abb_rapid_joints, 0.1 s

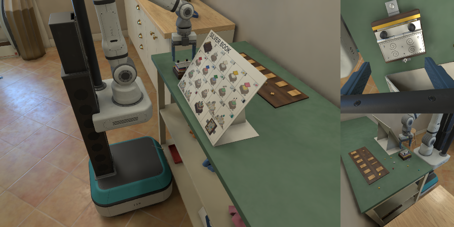R joints 2 -11 131 -4 61 -79, 358 -21 955, -1 -6 -100, 98 -18 0, 87. Torso joints 359. Base. Camera -38 -1033 1506, 23 73 -64, 95 -31 -1
MoveAbsJ [1.5,-11.0,130.8,-3.9,60.8,-79.1], vmax, fine, tool0;
g_MoveTo 86.8;
Set_torso [358.6];
Set_base [0.0,0.0,0.0];

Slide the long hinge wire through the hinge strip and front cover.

MoveAbsJ [3.9,-9.3,130.6,-1.1,58.5,-92.3], vmax, fine, tool0;
